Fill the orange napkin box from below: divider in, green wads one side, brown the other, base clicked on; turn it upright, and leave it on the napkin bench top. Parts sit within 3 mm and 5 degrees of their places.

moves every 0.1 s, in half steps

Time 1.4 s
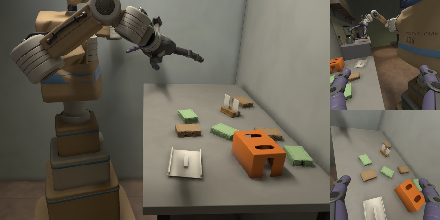C523 R511552464549553569587471460126t500426646i500574647e426542416 L474571604484508402402506516126t500575646i500426647e425559678

R498496502 L496498502
B500497500
B501488501
B502477503
B504466504
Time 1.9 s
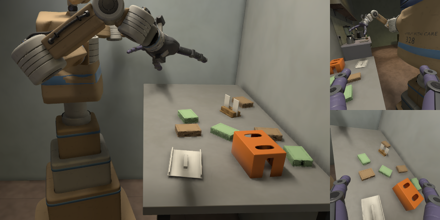C523 R514552459549553569587471461126t500426646i500574647e429541411 L476571599485508401401506515126t500575646i500426647e427559673

R501502492 B505456505
B505448506
B506441507
B507437507
B507435507
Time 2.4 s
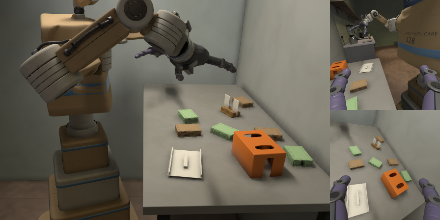C523 R529552436548553571588471463126t500426646i500574647e446541386 L488571575487508401401506513126t500575646i500426647e438559648

B506438507
B506438507
B506442507
B505449506
B504459504
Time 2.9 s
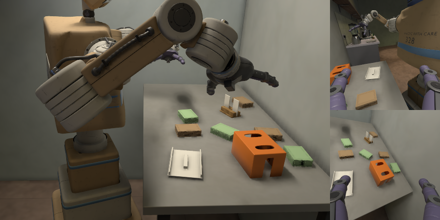C523 R548552408545553572589471465126t500426646i500574647e464541358 L503571546490508401401506511126t500575646i500426647e449559620

B503468503
B502480502
B501492501
hold
L498498502
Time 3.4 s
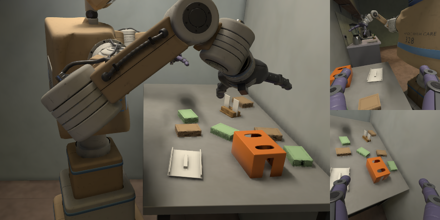C523 R551552403545553572589471465126t500426646i500574647e470542350 L506571541490508401401506510126t500575646i500426647e453559612

hold
hold
hold
hold
hold
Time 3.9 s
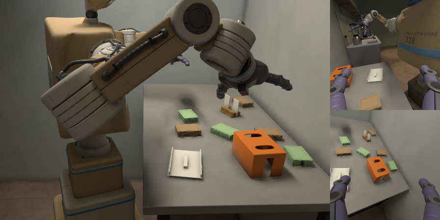C523 R552552403545553572589471465126t500426646i500574647e470541350 L507571540490508401401506510126t500575646i500426647e453559612

R500500506496496496500t500502501i500497501 L502500500498496494500t500498501i500503501
R503506510491488489500t500507502i500490503 L510502499497492486500t500493502i500511503
R510518523478474476500t500503501i500496501 L528508498494482470500t500497501i500504502
R517530537466460464500t500507502i500489503 L546512499493472451500t500493502i500511503
R523538548461448455500t500499500i500500499 L558516500494462439500t500501500i500500499
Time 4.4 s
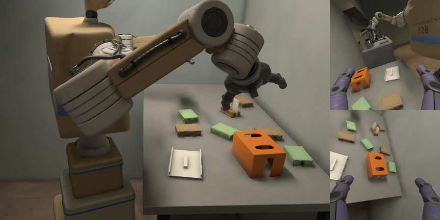C523 R554557408541557572587452488120t500431648i500567649e474540350 L514573540504505400404528497120t500570648i500433649e450566612

R525544550457440449500t500505501i500493502 L564518496497456434500t500496501i500508501
R525544550457438449500t500496498i500507497 L564518496503454434500t500505498i500493497
R524542552459436449500 L567518495509452432500t500503498
R524542552463432449500 L567518495515450435500t500504498
R526546552465430450500 L569520495518448437500i500496499
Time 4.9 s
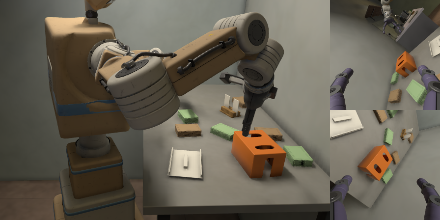C523 R563571423526568568535428559125t500428646i500570647e493538354 L535579539548493413453582467125t500572646i500430647e443581609

R527544550469430452500 L567520495524448442500
R524544552469428452500i500501500 L565520494528448446500e504540468
R524544552473426452500e593540552 L554514496527454456500e508534468
R524544554475424452500e582522556 L544512495524460466500e510530469
R524544556477422454500e572502555 L528508496515472479500
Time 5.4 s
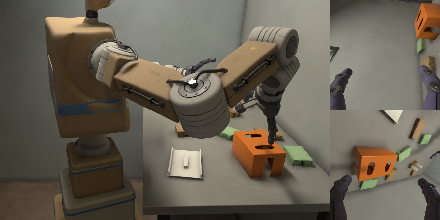C523 R570585437512577563455447572126t500428646i500572647e517547366 L552583538575485436503598480126t500572646i500428647e444591601

R524544552479422456500e562484554 L512502499507486488500
R524542552483422457500e552476558
R524542552485420457500e552472562
R527544548489420459500e549470570
R527544548491420461500e549474580
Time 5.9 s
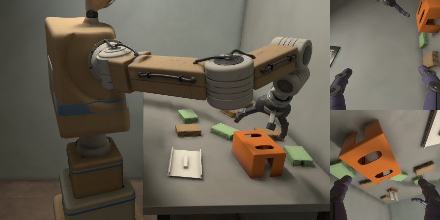C523 R577596450498583556406480527126t500428646i500572647e532541382 L553584538577484439506598482126t500572646i500428647e444593599

R521538542494432468500
R514530533496444476500
R507518521497464484500
R501506512499484490500
R498500506500494496500
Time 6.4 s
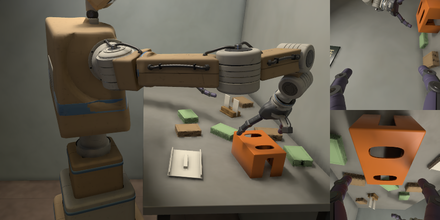C523 R581604457491586550402500483126t500428646i500572647e539538396 L553584538577484438506598482126t500572646i500428647e444593599

hold
R498498500
hold
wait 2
R494496502 L496496500
R492494501 L494494500
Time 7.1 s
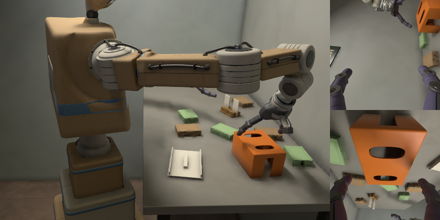C523 R581604457491586551401500483126t500428646i500572647e539538396 L553584538577484438506598482126t500572646i500428647e444593599

hold
hold
hold
R498502500
R498510498
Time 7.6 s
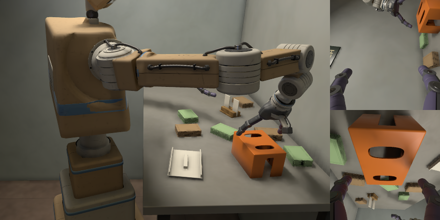C523 R581604457491586551401500483126t500428646i500572647e539539396 L553583538577484438506598482126t500572646i500428647e444593600

R498528496
R498542496
R498548498
R496546500t500506500i500494500
R496532502t500512500i500488500
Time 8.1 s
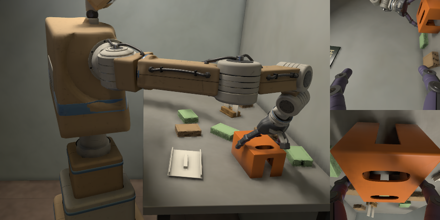C523 R581617456491586551402500483121t500431647i500568647e539544396 L553583538577484438506598482126t500572646i500428647e444593600

R496516502t500511500i500488500
Rt500509500i500489500
R498498500t500504500i500499500
Rt500500502i500491502
Rt500507502i500480502
R496494502t500513502i500470501
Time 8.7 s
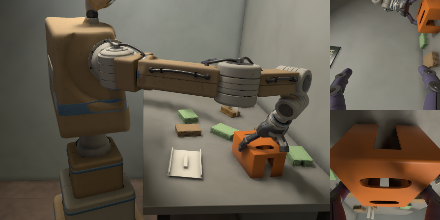C523 R581618456491586551401500483105t500438647i500559647e539546396 L553583538577484438506598482126t500572646i500428647e444593600

R496484502t500515502i500473501
R496468504t500518501i500471499
R493454512499508508500t500517501
R492444526497516518500
R489446543498528528500i500470499
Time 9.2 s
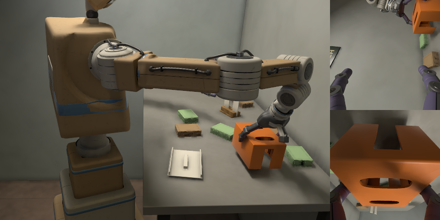C523 R581610459489586550401493489102t500440647i500559647e540542398 L553583537577484438506598482126t500572646i500428647e444593600

R486454555499538538500e514472553
R484460557501542542500e511474549
R484458557505544542500e508490537
R480460557511544543500e505506514
R478462557515546543500
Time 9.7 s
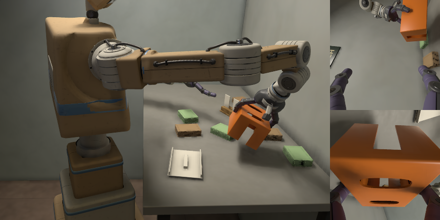C523 R577598475478577560414456526102t500440647i500558647e542538406 L553583538577483438506598482126t500572646i500428647e444593600

R478464553517544541500
R478464553521544540500
R476464552525546538500
R474466550528546536500
R474466550530544532500
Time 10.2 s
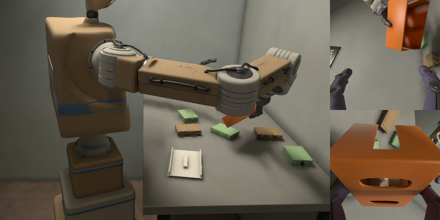C523 R572589490484555582452423542102t500440647i500558647e539552396 L553583538577484438506598482126t500572646i500428647e444593600

R472466554534546530500
R470466556538546527500
R468466554539544523500 L498496500
R473470546535538518500 L501494492
R475476538531532514500 L505494482
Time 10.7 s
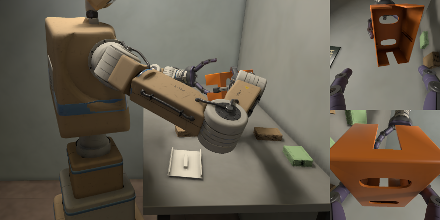C523 R565580505510526596488404527102t500440647i500558647e532569388 L553583537577483438506598482126t500572646i500428647e445593599

R482484525522520507500 L506494478
R491492511510510503500 L503494482
R496496504504504500500 L501494490
R496496502
hold
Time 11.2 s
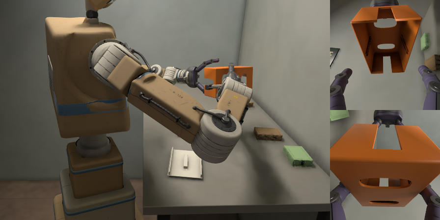C523 R564578508520516597494402518102t500440647i500558647e530574388 L554582533577483438506598482126t500572646i500428647e447594597

hold
B500500499
B499500491
B497500475
B496500458
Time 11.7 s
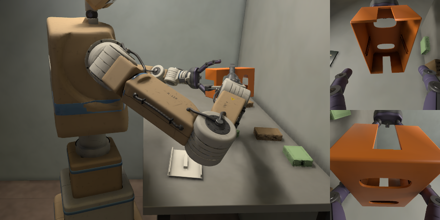C523 R564578501524516596495402518102t500440647i500558647e526574385 L556582527574483435505598481126t500572646i500428647e450593597

B495501445
B493501437
B493501435
B494501439
B494500445
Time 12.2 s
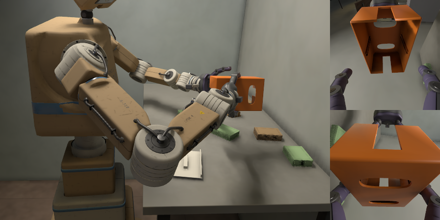C523 R561578470546516587499402519102t500440647i500558647e498574366 L559582497557483419501598481126t500572646i500428647e472594590

B496500459
B498500476
B499500488
B501500486
B503500472
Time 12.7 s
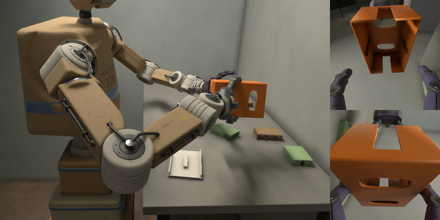C523 R559578459553516583500402519102t500440647i500558647e485574360 L559582486549483415499598481126t500572646i500428647e481594585

B505500455
B506500443
B506501436
B506501435
B506500439
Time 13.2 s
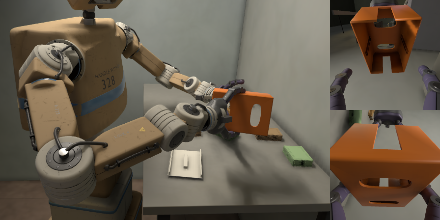C523 R554578434569516571504402518102t500440647i500558647e460574352 L560582460531483406495598481126t500572646i500428647e505594573

B505500450
B504500462
B502500480
hold
hold
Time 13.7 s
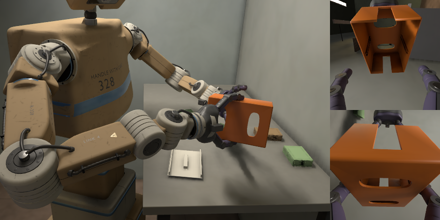C523 R549578420577516562506402518102t500440647i500558647e446574350 L558582445520483403493598482126t500572646i500428647e517594564

hold
hold
hold
L496500498
L495502490498500500500
L488498473498500502500
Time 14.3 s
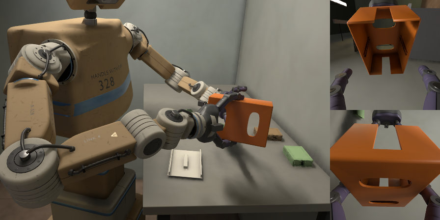C523 R549578420577516562506402518102t500440647i500558647e447574350 L558583444520483404493598481126t500572646i500428647e516594562

L481492457
L480488446
L480486446t500494500i500506500
L483486461t500487500i500512500
L489490479
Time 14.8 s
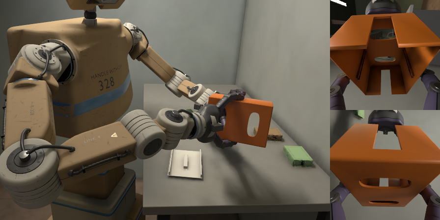C523 R549578420577516562506402518102t500440647i500558647e447574350 L553581431520483404492598481115t500566646i500434647e517595551

L494494494t500491500i500511500
Lt500499500i500502500
Lt500500502i500509502
Lt500492503i500520502
Rt500512502i500478501 Lt500485503i500527502
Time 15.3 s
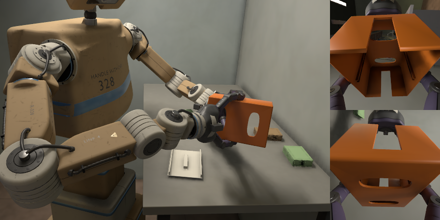C523 R549578420577516562506402518102t500439647i500558647e447574350 L553580430520483404492598481104t500562647i500441647e517595550

Rt500504501i500493501 Li500525501
R498496502t500499500i500501500 Lt500482501i500529500
R496496500t500497500i500503500
R494496494t500495500i500505500
R491492479t500489500i500512500 Lt500484501
R485488463t500490499
